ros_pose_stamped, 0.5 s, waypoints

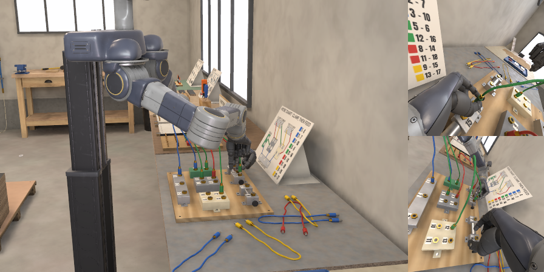R 389 50 1034, -7 2 -100, 22 98 1, 13, tips 15 27 125, 15 67 125, 6 43 74, -10 41 66, -22 39 59. L 424 315 936, -37 -79 -48, -92 38 9, 2, tips 13 -35 124, 16 -59 126, 7 -45 63, -10 -43 55, -22 -42 51. Base. Camera 385 -1482 1524, -6 97 -25, 100 6 -1
right_pose: {position: {x: 0.3886, y: 0.0504, z: 1.0341}, orientation: {x: -0.110, y: -0.993, z: -0.007, w: 0.036}}
right_gripper: {position: 0.0133}
right_thumb: {thumb_x: 0.0155, thumb_y: 0.0269, thumb_z: 0.1248}
right_index: {index_x: 0.0153, index_y: 0.0672, index_z: 0.1253}
right_middle: {middle_x: 0.0059, middle_y: 0.0431, middle_z: 0.0738}
right_ring: {ring_x: -0.0099, ring_y: 0.0406, ring_z: 0.0659}
right_little: {little_x: -0.0217, little_y: 0.0388, little_z: 0.0595}
left_pose: {position: {x: 0.4236, y: 0.3150, z: 0.9365}, orientation: {x: 0.499, y: -0.700, z: 0.250, w: 0.445}}
left_gripper: {position: 0.0016}
left_thumb: {thumb_x: 0.0132, thumb_y: -0.0353, thumb_z: 0.1243}
left_index: {index_x: 0.0165, index_y: -0.0590, index_z: 0.1261}
left_middle: {middle_x: 0.0067, middle_y: -0.0448, middle_z: 0.0628}
left_ring: {ring_x: -0.0098, ring_y: -0.0429, ring_z: 0.0555}
left_little: {little_x: -0.0220, little_y: -0.0417, little_z: 0.0508}
base: {forward: 0.0000, left: 0.0000, turn_left: 0.000}

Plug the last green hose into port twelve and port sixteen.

right_pose: {position: {x: 0.3885, y: 0.0507, z: 1.0340}, orientation: {x: -0.110, y: -0.993, z: -0.007, w: 0.036}}
right_gripper: {position: 0.0130}
right_thumb: {thumb_x: 0.0156, thumb_y: 0.0261, thumb_z: 0.1248}
right_index: {index_x: 0.0152, index_y: 0.0663, index_z: 0.1253}
right_middle: {middle_x: 0.0063, middle_y: 0.0430, middle_z: 0.0734}
right_ring: {ring_x: -0.0100, ring_y: 0.0407, ring_z: 0.0654}
right_little: {little_x: -0.0215, little_y: 0.0388, little_z: 0.0595}
left_pose: {position: {x: 0.4219, y: 0.3143, z: 0.9316}, orientation: {x: 0.499, y: -0.701, z: 0.248, w: 0.445}}
left_gripper: {position: 0.0000}
left_thumb: {thumb_x: 0.0154, thumb_y: -0.0567, thumb_z: 0.1163}
left_index: {index_x: 0.0194, index_y: -0.0381, index_z: 0.1172}
left_middle: {middle_x: 0.0067, middle_y: -0.0447, middle_z: 0.0629}
left_ring: {ring_x: -0.0099, ring_y: -0.0426, ring_z: 0.0560}
left_little: {little_x: -0.0212, little_y: -0.0408, little_z: 0.0513}
base: {forward: -0.0001, left: 0.0002, turn_left: 0.000}
